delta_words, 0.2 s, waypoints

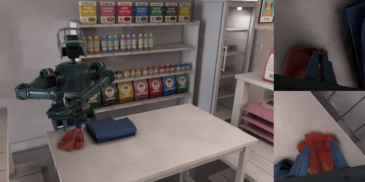R -433 666 1257, 1 100 0, -100 1 5, 39. L -391 803 1489, 0 100 -4, 100 0 -10, 6. Base. Camera 1723, 0 33 95, 100 -1 0

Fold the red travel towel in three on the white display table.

R right 10 down 20 away 3 cw 3 L up 5 away 1 tipnear 3 cw 2 close 6
